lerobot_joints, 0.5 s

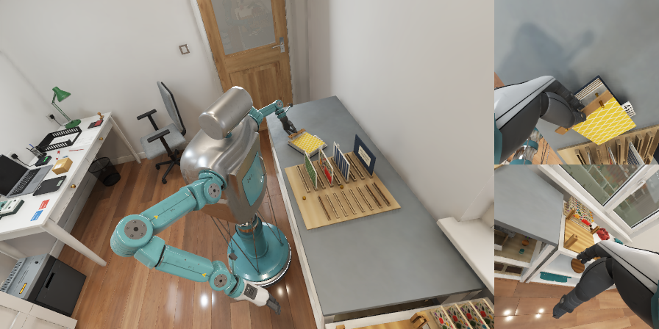R joints 29 121 -63 130 44 -14 61, 323 -466 163, 0 0 -100, 100 0 0, 96, tips 15 -12 123, 21 106 124, 4 106 125. L joints -38 36 64 74 94 -92 89, 168 606 64, 82 -53 -24, 26 -4 97, 2, tips 15 -38 124, 22 -54 127, 4 -55 125. Torso joints 327. Base. Camera 549 -661 1076, -40 61 -68, 91 37 -20
{"right_j1.pos": 29.3, "right_j2.pos": 120.8, "right_j3.pos": -62.7, "right_j4.pos": 130.3, "right_j5.pos": 44.1, "right_j6.pos": -13.7, "right_j7.pos": 60.5, "right_grip.pos": 100, "right_thumb_x.pos": 15.0, "right_thumb_y.pos": -12.0, "right_thumb_z.pos": 123.1, "right_index_x.pos": 21.2, "right_index_y.pos": 105.6, "right_index_z.pos": 124.3, "right_middle_x.pos": 4.0, "right_middle_y.pos": 106.3, "right_middle_z.pos": 125.3, "left_j1.pos": -37.8, "left_j2.pos": 36.4, "left_j3.pos": 64.2, "left_j4.pos": 73.6, "left_j5.pos": 93.6, "left_j6.pos": -91.5, "left_j7.pos": 89.4, "left_grip.pos": 2, "left_thumb_x.pos": 14.7, "left_thumb_y.pos": -37.9, "left_thumb_z.pos": 124.5, "left_index_x.pos": 21.8, "left_index_y.pos": -54.2, "left_index_z.pos": 126.8, "left_middle_x.pos": 3.9, "left_middle_y.pos": -55.1, "left_middle_z.pos": 125.4, "t1.pos": 327.0, "forward.pos": 0.0, "left.pos": 0.0, "turn_left.pos": 0.0}

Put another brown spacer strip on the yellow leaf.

{"right_j1.pos": 29.2, "right_j2.pos": 120.8, "right_j3.pos": -62.7, "right_j4.pos": 130.2, "right_j5.pos": 44.1, "right_j6.pos": -13.7, "right_j7.pos": 60.5, "right_grip.pos": 100, "right_thumb_x.pos": 15.0, "right_thumb_y.pos": -12.0, "right_thumb_z.pos": 123.1, "right_index_x.pos": 21.2, "right_index_y.pos": 105.6, "right_index_z.pos": 124.3, "right_middle_x.pos": 4.0, "right_middle_y.pos": 106.3, "right_middle_z.pos": 125.3, "left_j1.pos": -41.5, "left_j2.pos": 37.5, "left_j3.pos": 65.7, "left_j4.pos": 75.0, "left_j5.pos": 90.5, "left_j6.pos": -91.0, "left_j7.pos": 90.6, "left_grip.pos": 17, "left_thumb_x.pos": 15.4, "left_thumb_y.pos": -30.1, "left_thumb_z.pos": 123.7, "left_index_x.pos": 21.2, "left_index_y.pos": -67.1, "left_index_z.pos": 126.1, "left_middle_x.pos": 3.9, "left_middle_y.pos": -60.6, "left_middle_z.pos": 125.2, "t1.pos": 327.0, "forward.pos": 0.1, "left.pos": -0.1, "turn_left.pos": 0.0}
